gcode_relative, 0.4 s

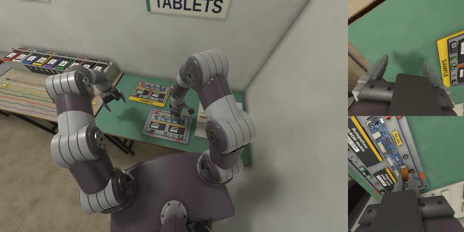R 401 -120 57, 0 -1 -100, 79 -62 1, 15. L 546 243 87, 1 0 -100, 50 -87 1, 94. Base. Camera 10 -14 719, 51 -11 -85, -21 -98 0

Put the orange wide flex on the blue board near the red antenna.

T1 G91 G1 X22.8 Y85.5 Z-1.5 A0.1 B0.1 C8.2 S8.3
T2 G91 G1 X0.1 Y0.3 Z-0.1
